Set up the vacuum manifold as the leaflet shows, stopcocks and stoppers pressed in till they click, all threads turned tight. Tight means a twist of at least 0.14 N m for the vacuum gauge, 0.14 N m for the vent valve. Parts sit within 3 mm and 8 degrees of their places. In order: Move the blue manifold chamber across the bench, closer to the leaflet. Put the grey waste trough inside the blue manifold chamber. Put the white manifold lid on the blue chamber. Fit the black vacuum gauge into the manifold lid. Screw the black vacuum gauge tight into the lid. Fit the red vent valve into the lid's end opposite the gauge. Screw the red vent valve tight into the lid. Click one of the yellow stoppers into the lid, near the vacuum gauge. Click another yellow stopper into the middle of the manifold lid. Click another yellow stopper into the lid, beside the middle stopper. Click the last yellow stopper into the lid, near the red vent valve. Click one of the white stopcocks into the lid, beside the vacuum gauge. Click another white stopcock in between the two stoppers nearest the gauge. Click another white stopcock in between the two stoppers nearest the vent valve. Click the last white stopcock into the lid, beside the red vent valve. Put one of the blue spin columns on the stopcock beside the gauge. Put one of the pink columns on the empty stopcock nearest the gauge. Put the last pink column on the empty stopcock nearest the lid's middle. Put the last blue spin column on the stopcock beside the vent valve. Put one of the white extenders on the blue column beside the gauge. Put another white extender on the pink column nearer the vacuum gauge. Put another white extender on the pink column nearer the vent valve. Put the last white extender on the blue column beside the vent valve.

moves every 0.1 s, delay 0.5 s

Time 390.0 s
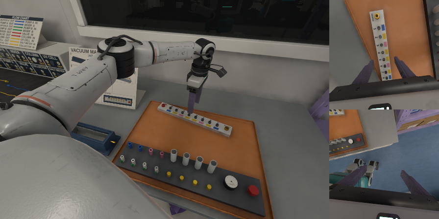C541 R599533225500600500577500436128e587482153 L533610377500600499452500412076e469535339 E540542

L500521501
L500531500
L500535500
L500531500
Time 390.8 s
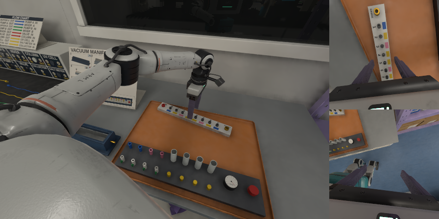C541 R599533225500600500577500436128e587482153 L534621377500600499452499412076e471540338 E540542

L500500500500500500460
L500500500500500500460
L500500500500500500460
hold
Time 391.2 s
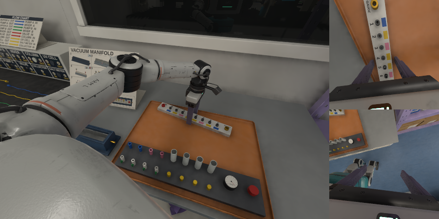C541 R599533225500600500577500436128e587482153 L534629377500600499452499412076e473545338 E540542

L500500500500500500460
L500500500500500500490
L500500500500500500490
L500500500500500500490
hold
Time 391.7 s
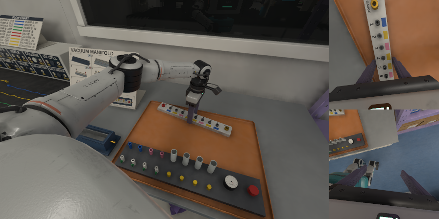C541 R599533225500600500577500436128e587482153 L534629377500600500452500412056e472545338 E540542

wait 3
L500488500e498489501
L500475500e495483502
L499460498
L495453493500499500500
L490462487500494500500
L486478481500489500500
L485489480500485500500
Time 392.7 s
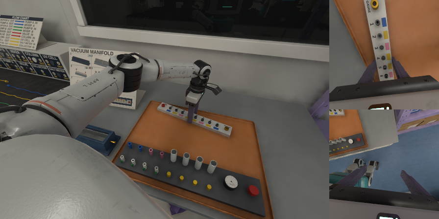C542 R599533225500600500577500436128e587482152 L533628377500600499452499412056e472544338 E540542

L486492482499483500500
L486494480499482500500
L485495478499481500500
L483495476500481500500
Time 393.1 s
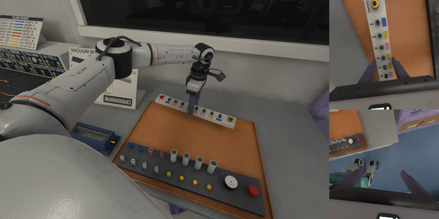C541 R599533225500600500577500436128e587482152 L531611374500600500455500410056e465535340 E540542

L481496475499482500500
L481496475499482500500
L481496476499482500500
L481497476500482500500
